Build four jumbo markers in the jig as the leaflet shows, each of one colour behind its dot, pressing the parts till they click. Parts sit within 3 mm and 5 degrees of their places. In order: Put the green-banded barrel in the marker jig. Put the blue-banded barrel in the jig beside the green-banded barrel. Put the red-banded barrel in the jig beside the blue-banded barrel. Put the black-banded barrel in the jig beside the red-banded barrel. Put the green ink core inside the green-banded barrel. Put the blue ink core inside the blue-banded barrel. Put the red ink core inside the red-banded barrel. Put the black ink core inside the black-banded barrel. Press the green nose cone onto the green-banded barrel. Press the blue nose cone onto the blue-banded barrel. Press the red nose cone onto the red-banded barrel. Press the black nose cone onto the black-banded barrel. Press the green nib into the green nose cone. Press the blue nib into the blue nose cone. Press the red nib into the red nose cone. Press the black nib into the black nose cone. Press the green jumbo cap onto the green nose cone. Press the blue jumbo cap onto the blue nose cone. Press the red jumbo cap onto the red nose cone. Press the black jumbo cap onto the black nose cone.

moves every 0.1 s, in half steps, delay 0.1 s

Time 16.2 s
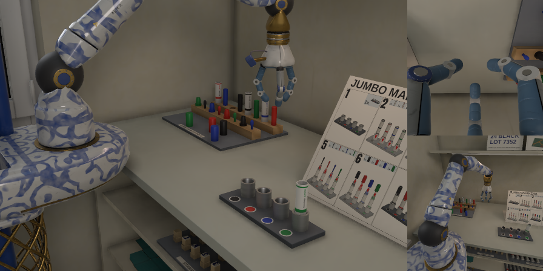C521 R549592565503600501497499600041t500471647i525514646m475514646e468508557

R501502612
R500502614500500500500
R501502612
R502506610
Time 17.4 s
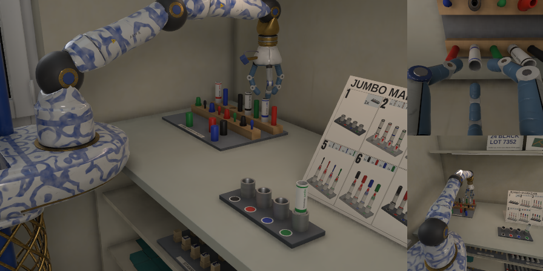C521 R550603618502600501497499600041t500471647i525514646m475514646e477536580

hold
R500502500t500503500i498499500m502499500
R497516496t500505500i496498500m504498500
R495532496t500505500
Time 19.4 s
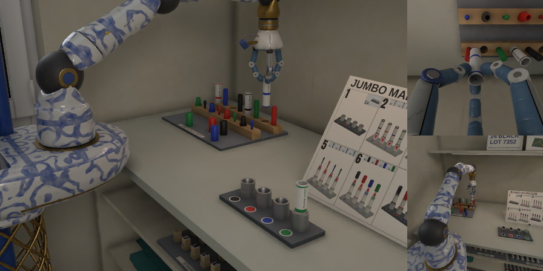C521 R549588606502600502497499600017t500485646i515509646m485509646e473524576

R493488386
R493496386
R493500386
R493502387
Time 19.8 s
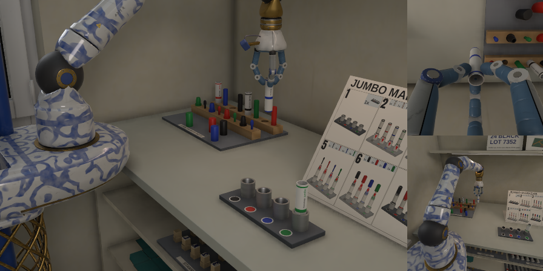C521 R547586582502600502497498600017t500485646i515509646m485509646e467511565

R491502387499500502500
R492500385
R494500384
R493502386e498488463
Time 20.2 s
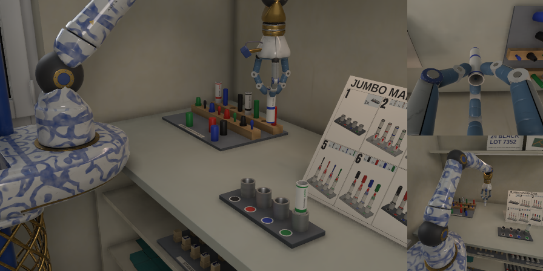C521 R545586558501600502497498600017t500485646i515509646m485509646e465504555

R493502386
R493502386
R493500386
R493500386
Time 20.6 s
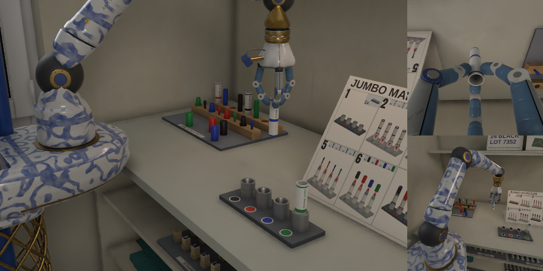C521 R543587530501600501497499600017t500485646i515509646m485509646e465501544

R493502386
R493502386
R493502386500500500500
R493502386
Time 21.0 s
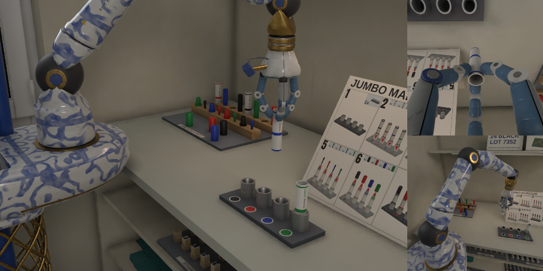C521 R541587505501600502497498600017t500485646i515509646m485509646e467503534

R493506386
R494510388
R493520395e523528453
R495532406e523530458
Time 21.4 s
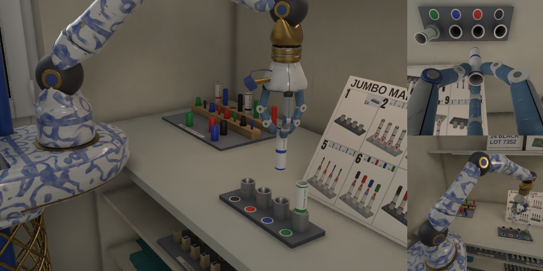C521 R539589484500600502497498600017t500485646i515509646m485509646e470506525

R495538437e518526469
R497538465e512518484
R499524488e507508495
hold
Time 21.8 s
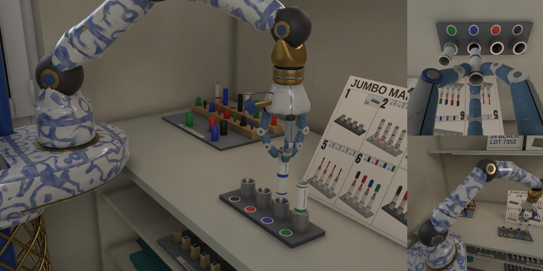C521 R538597472500600502497498600017t500485646i515509646m485509646e474512518

hold
hold
R500504500
R500510500498500499500
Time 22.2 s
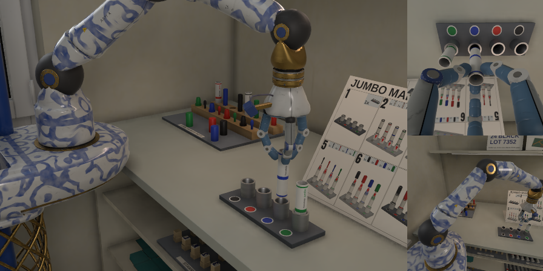C521 R538597472500600501497499600017t500485646i515509646m485509646e474512518

R499512502
R499512502
R500516500
R501524498
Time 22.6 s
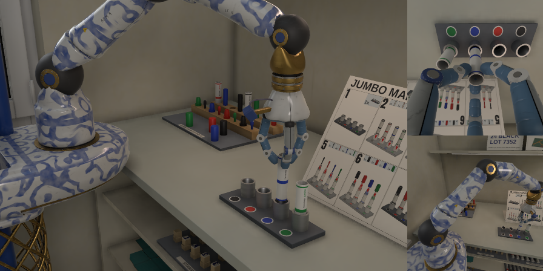C521 R538600472500600501497499600017t500485646i515509646m485509646e475512518

R500534500
R500538500
R500534500
R500526500
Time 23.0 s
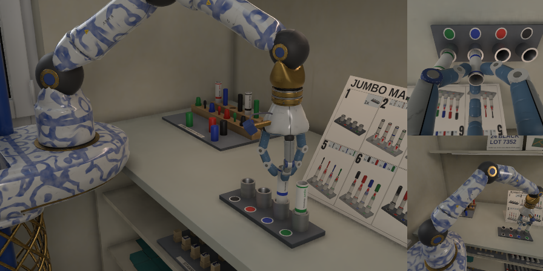C521 R538607472500600501497499600017t500485646i515509646m485509646e476514518

R500514500
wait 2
R500500500t500505498i494496497m506497497
Rt500501500i499500500m501500500
R500498500t500499500i501500500m499500500
R500494500t500498500i501501500m499500500
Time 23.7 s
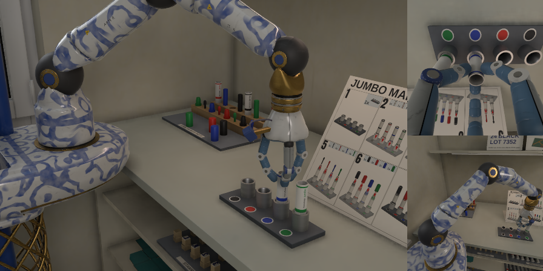C521 R538610472501600501497499600018t500485646i515509646m484509646e477515517

R500478500t500498500i502501500m498501500
R499456502t500497500i502501500m498501500
R497444516t500490500i507504500m493504500
R495444538t500490500i507504500m493504500
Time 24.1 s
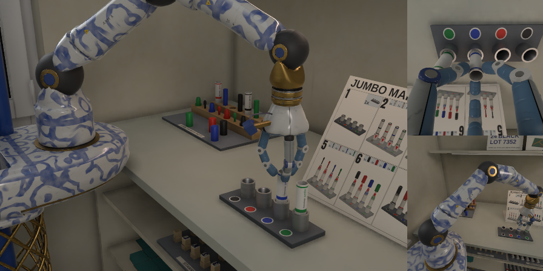C521 R538603473501600500497500600024t500481647i518511646m482510646e475512519

R492456572t500492500
R487474596503500499500i503502500
R484488610
R484498615e470470557
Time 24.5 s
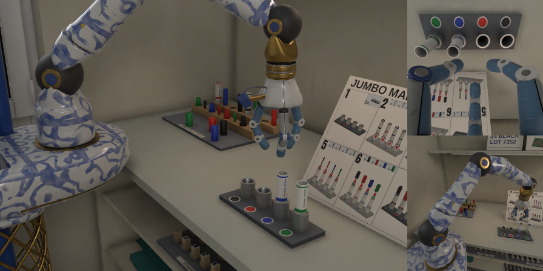C521 R536596489502600501497499600041t500471647i524514646m476514646e468503528

R484500615503500499500e471474555
R484502615504500500500
R485500613504500500500
R485502613504500500500
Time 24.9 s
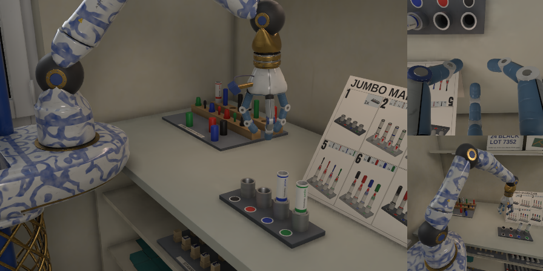C521 R534596511503600502497498600041t500471647i525515646m475514646e463499537

R484502615505500498500
R482502614505500498500
R483502612
R485500613505500498500
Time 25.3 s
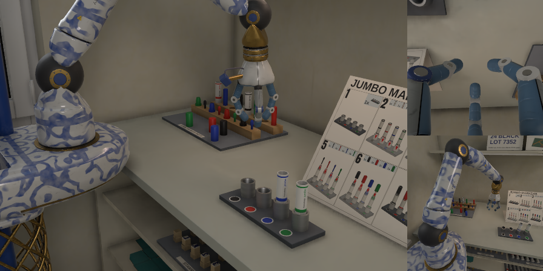C521 R531596535505600505498495600041t500471647i525515646m475514646e457495544

R485500613
R482502614505500498500
R484502615506500496500e484500537
R485500613
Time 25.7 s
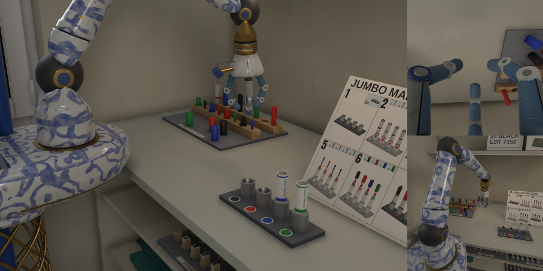C521 R528597563507599509498492600041t500471647i525515646m475514646e452494553

R485500613505500498500
R485502613505498498500
R483502612506500496500
R482502614
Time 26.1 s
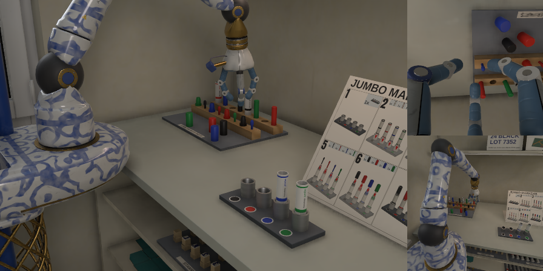C521 R525597587509599512497489599041t500471647i525515646m475514646e450496561

R485502613504500497500
R485502613504498497500
R485502613506500496500
R485500613e494526553
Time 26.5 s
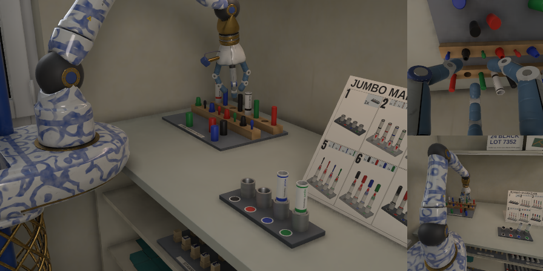C521 R522597612511598514497486599041t500471647i525515646m475514646e450500571

R485502613504500497500e495532556
R483502612504500497500e498536555
R485502613
R485500613504500497500
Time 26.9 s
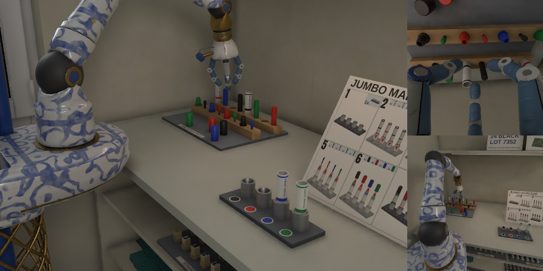C521 R519598636512598516497484599041t500471647i525515646m475514646e450509583

R485502613
R486502611
R487504609503498499500
R489506601
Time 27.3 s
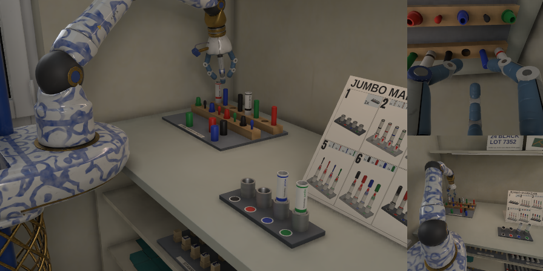C521 R517598658513598517497484599041t500471647i525515646m475514646e451519592

R490512575
R495520547
R499514520
hold
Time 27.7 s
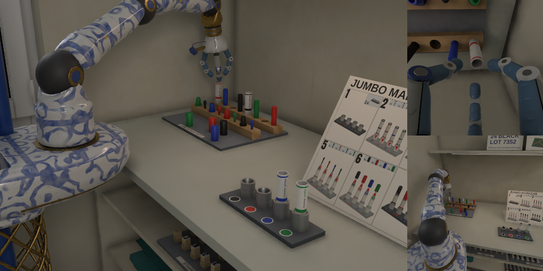C521 R515601674513598517496483599041t500471647i525515646m475514646e454535601

hold
R504514502t500503500i498499500m501499500
R505530504t500505500i497498500m503498500
R503536504t500505500i497498500
